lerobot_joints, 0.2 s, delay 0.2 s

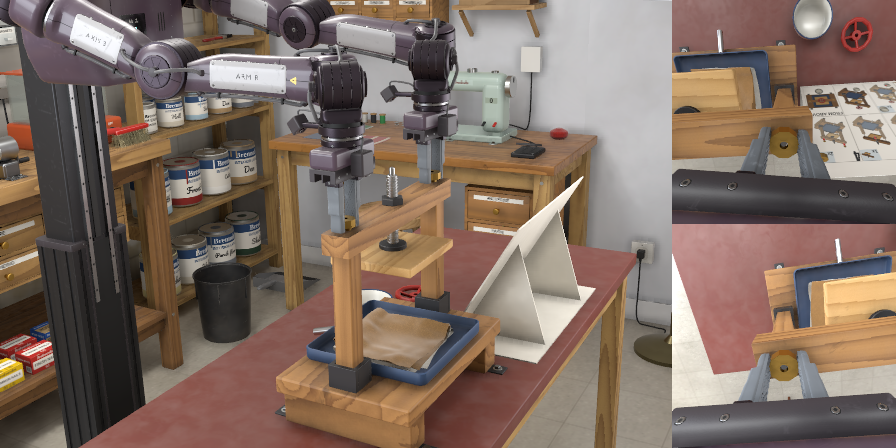R joints 60 -10 -8 30 66 -92 130, 664 -168 1088, 0 0 -100, 6 100 0, 29. L joints 69 1 -12 17 -70 -78 -116, 666 146 1087, 0 0 -100, 16 99 0, 29. Torso joints 942. Base. Camera 1296 -1240 1476, -49 82 -30, 86 51 -4
{"right_j1.pos": 60.1, "right_j2.pos": -10.2, "right_j3.pos": -7.7, "right_j4.pos": 30.2, "right_j5.pos": 66.3, "right_j6.pos": -91.6, "right_j7.pos": 129.7, "right_grip.pos": 26, "left_j1.pos": 69.2, "left_j2.pos": 0.8, "left_j3.pos": -11.7, "left_j4.pos": 17.3, "left_j5.pos": -70.2, "left_j6.pos": -78.2, "left_j7.pos": -115.9, "left_grip.pos": 26, "t1.pos": 941.9, "forward.pos": 0.0, "left.pos": 0.0, "turn_left.pos": 0.0}

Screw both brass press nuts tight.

{"right_j1.pos": 65.4, "right_j2.pos": -12.8, "right_j3.pos": 2.6, "right_j4.pos": 22.3, "right_j5.pos": 72.6, "right_j6.pos": -81.9, "right_j7.pos": 164.1, "right_grip.pos": 37, "left_j1.pos": 71.5, "left_j2.pos": 0.9, "left_j3.pos": -16.6, "left_j4.pos": 14.0, "left_j5.pos": -71.3, "left_j6.pos": -73.2, "left_j7.pos": -156.2, "left_grip.pos": 37, "t1.pos": 941.6, "forward.pos": 0.2, "left.pos": 0.2, "turn_left.pos": 0.0}
